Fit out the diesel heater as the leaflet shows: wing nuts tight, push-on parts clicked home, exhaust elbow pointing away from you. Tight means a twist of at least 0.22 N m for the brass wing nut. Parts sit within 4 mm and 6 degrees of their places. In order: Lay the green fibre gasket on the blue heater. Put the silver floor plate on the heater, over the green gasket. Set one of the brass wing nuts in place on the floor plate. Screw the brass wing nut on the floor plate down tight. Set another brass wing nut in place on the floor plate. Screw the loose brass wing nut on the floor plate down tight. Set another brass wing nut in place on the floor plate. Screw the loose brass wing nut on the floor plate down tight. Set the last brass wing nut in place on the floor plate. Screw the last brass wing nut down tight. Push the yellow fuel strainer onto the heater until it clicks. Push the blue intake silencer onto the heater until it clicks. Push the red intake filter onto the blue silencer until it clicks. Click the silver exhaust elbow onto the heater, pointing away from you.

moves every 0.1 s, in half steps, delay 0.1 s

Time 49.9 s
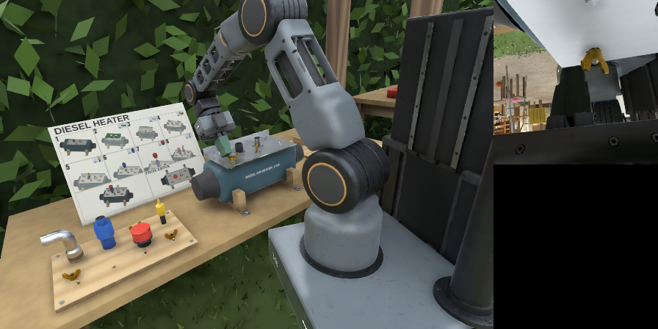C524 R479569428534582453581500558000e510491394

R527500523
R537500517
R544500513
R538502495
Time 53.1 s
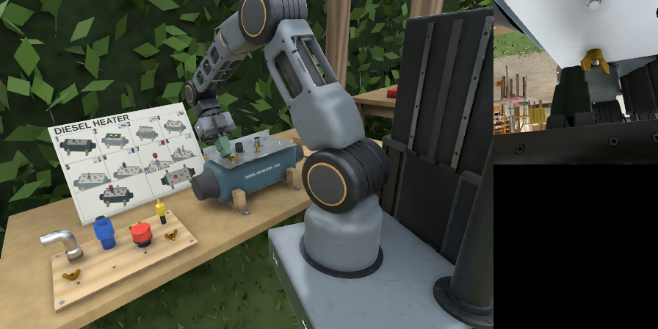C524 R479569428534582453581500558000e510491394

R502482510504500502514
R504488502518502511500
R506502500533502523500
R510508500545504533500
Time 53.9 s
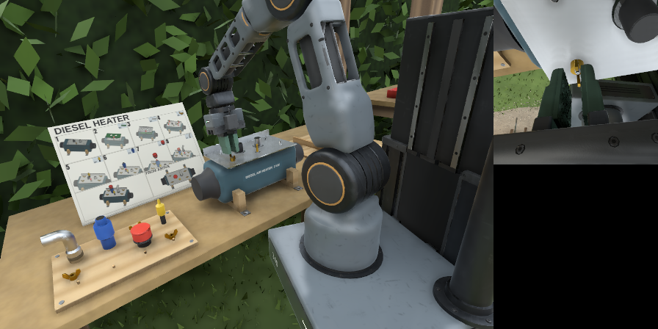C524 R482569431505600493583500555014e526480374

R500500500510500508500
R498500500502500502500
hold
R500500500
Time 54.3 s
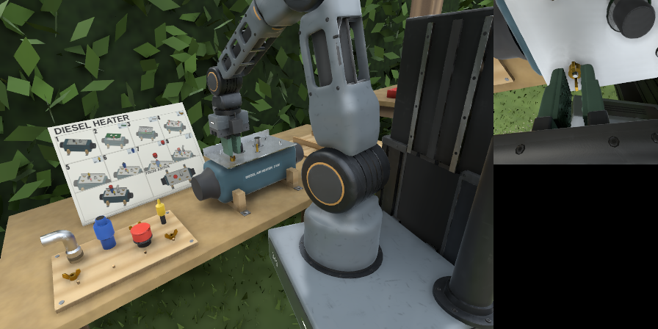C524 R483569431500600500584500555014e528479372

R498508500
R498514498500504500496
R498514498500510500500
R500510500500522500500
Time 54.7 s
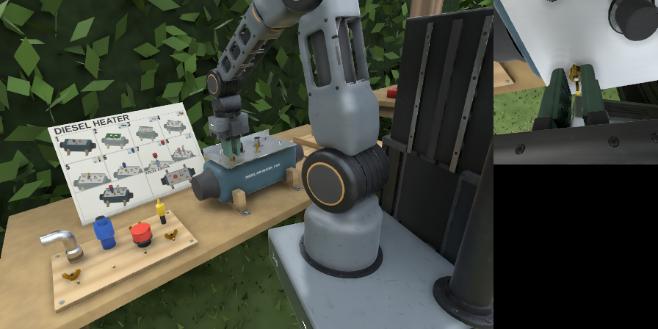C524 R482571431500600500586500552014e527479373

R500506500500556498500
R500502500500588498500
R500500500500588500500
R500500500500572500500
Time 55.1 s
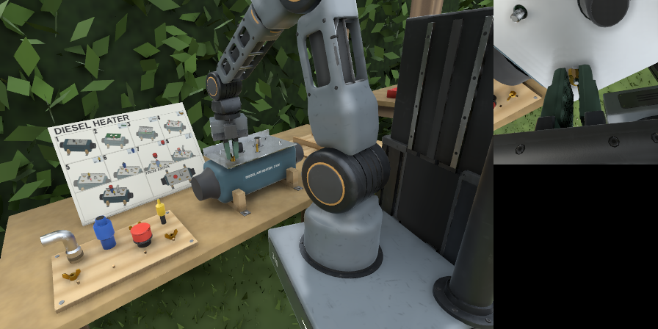C524 R482572431500600500600500504010e527479373

R500500500500562500500
R498500500500560500497
R498500500500560500508
R498500500500558500500
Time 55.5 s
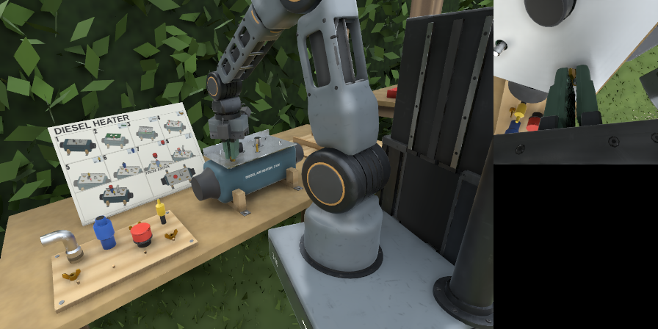C524 R482572431501600500592499461007e527479373

R498500500500546502500
R500500500500496500500
hold
hold
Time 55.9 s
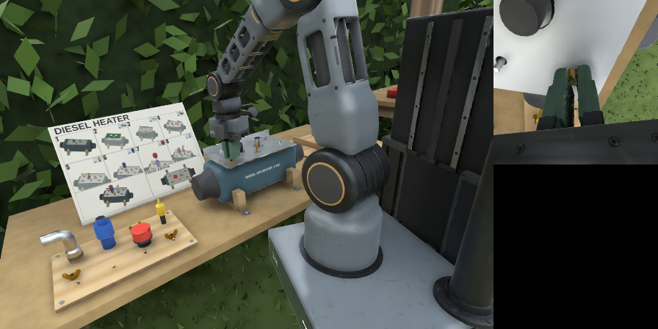C524 R482572431501600500588499453009e527479373

hold
hold
R500500500500486500516
R500498500500476500500
R498492498500480500500
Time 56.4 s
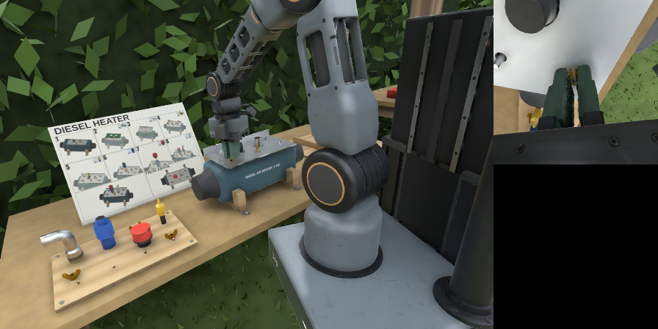C524 R482572431501600500591499459009e527479373

R496486496500486500500
R486482484500476500500
R471482471500456500500
R452488449500430500500
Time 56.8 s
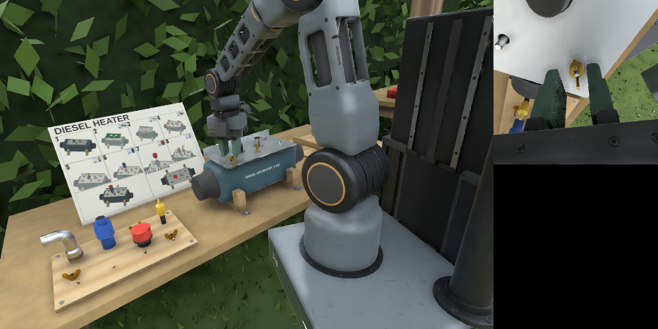C524 R480569428501600500597499475025e528479371

R438496436500408500500
R428502426498396500500
R426502422498390502492
R426506420498388502500
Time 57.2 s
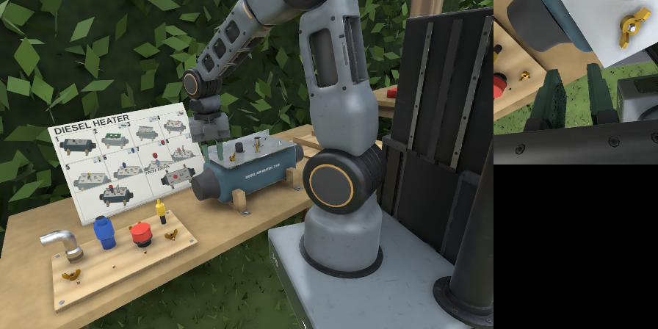C524 R467568415501600500591499541025e525479369

R426512422498388502500
R428526426498388500500
R434540430500388500500
R444560440500388502500
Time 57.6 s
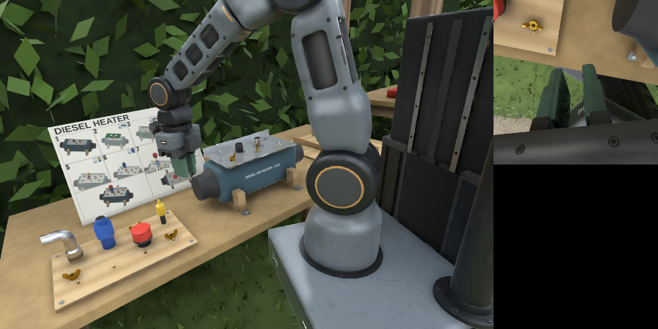C524 R452572399501600500532499595017e517481368

R454576451498390502500
R471582469498400500500
R483576482498416500500
R494554492498440500500
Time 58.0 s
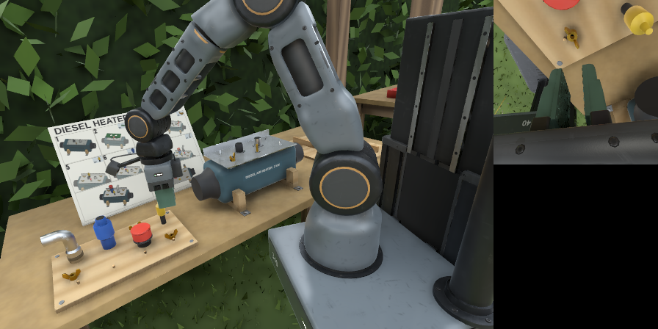C524 R443587390501600500458500591017e505485370

R498534498500464500500
R500514500500484502500
hold
hold
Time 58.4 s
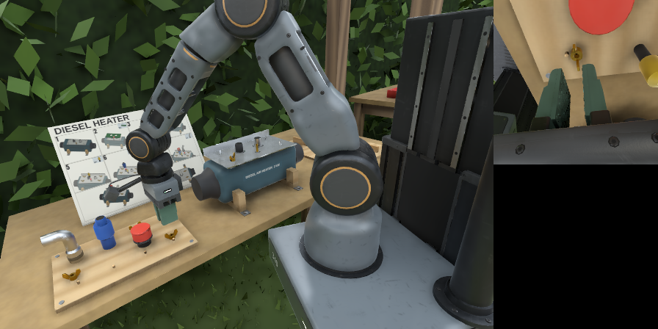C524 R443594389500600500438500578017e502487371

hold
R500508500
R502516502
R502528502
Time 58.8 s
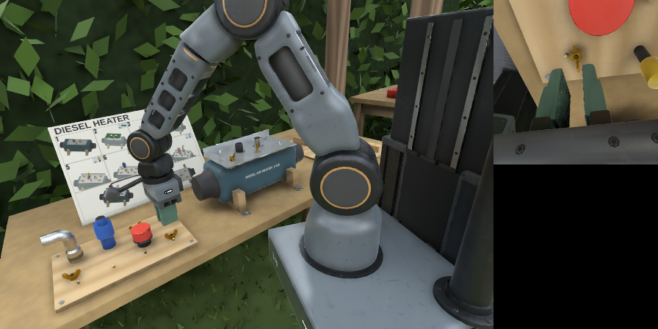C524 R443595389500600500438500579017e502487371

R500538502
R500540500
R500536500
R500524500
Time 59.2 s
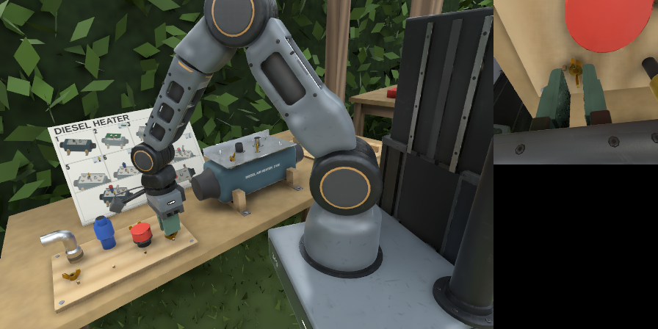C524 R443603390500600500438500579017e497490373

R500512500
R500504500
hold
R500500500500500500483
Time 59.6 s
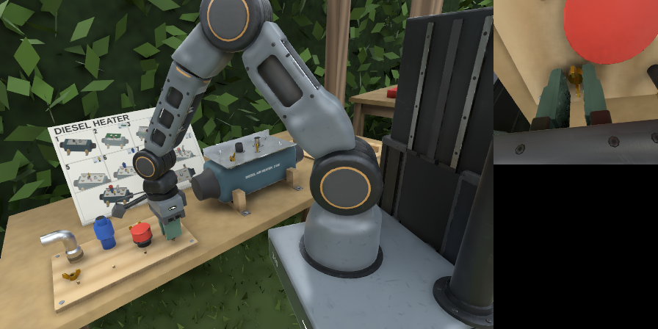C524 R443605390500600500438500579017e496491373

hold
hold
hold
hold
hold
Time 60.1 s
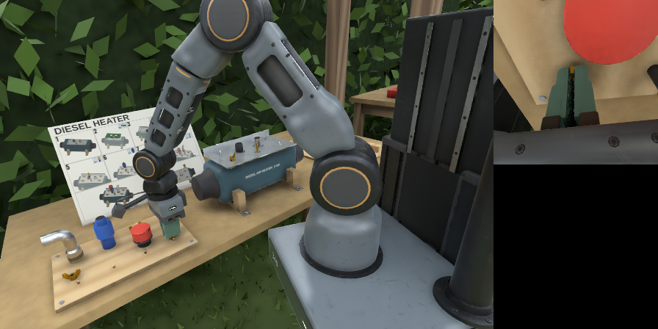C524 R443605390500600500438500579003e496491373

hold
hold
R498492500
R500480500
R500456500500498500500
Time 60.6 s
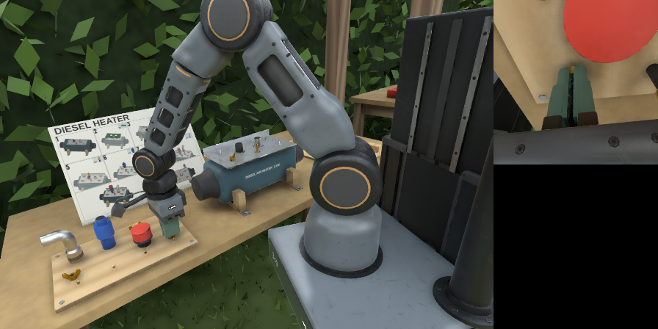C524 R443603390500600500438500579002e497490373

R502436502500494498500
R504414508500492500500
R513400518500490500500
R527398535500488500500
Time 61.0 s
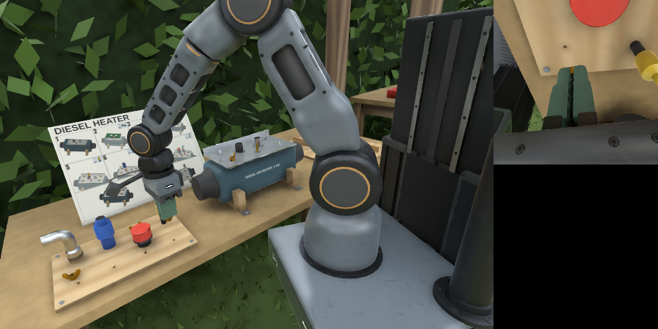C524 R444586391500600500434500575002e508484370

R542408553500486498500
R556424570500486498500
R565440582500488500500
R571458590500488500500
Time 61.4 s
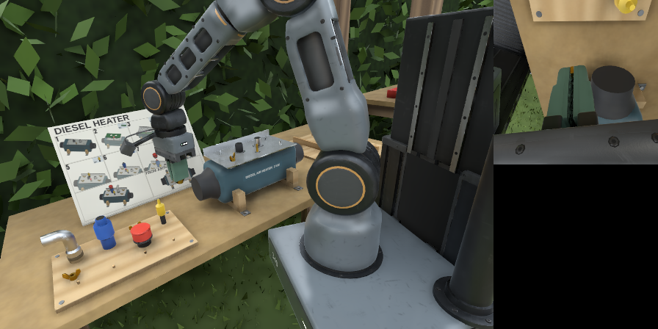C524 R455569405500600500427500569002e521480369

R575470594500486498500
R577478598502486498500
R577482600502488500500
R579484598502488500500
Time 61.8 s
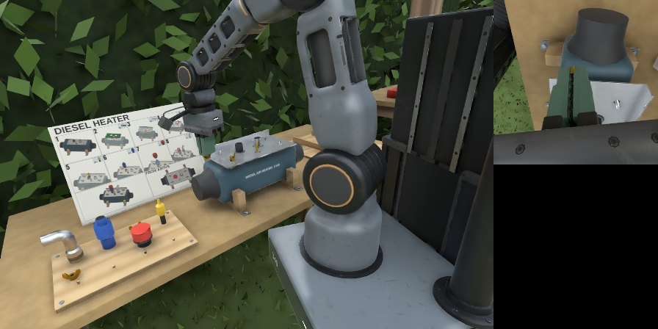C524 R471563425500600500421500561002e526479371

R579484598500486498500
R577482600500486498500
R577484600500488500500
R579486600502488500500
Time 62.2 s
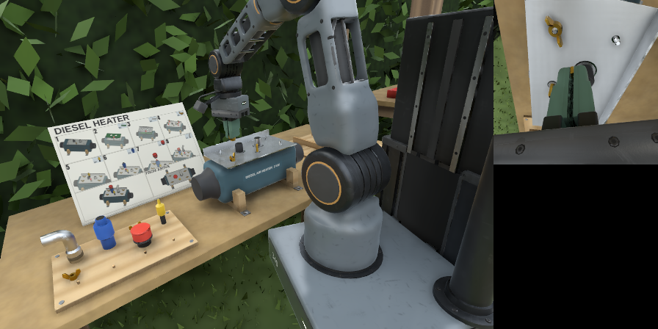C524 R488559445500600499416500554002e528480377

R579488598502486498500
R575496594502486498500
R569506588500488500500
R554522570500490500500
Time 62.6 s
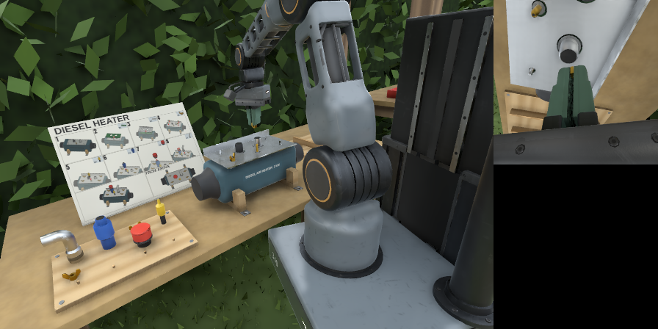C524 R503557464500600499411500545002e528483388

R538536551502492500500
R521534527
R510524512500498498500
R502514504
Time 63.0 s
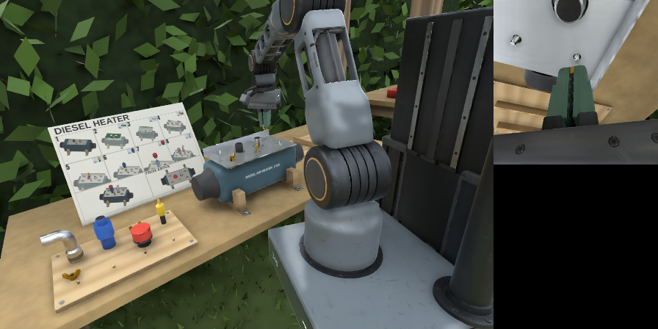C524 R509563471500600500409500542002e529486394

R500506500500498500500
hold
hold
hold
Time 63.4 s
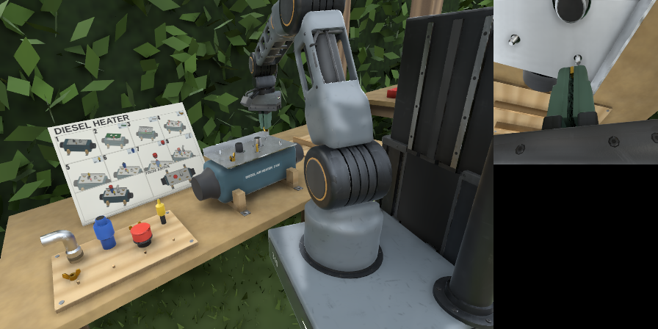C524 R509564471500600500409500541002e529486394

R498504502
R498510502
R498512502
R498512500
R498510500
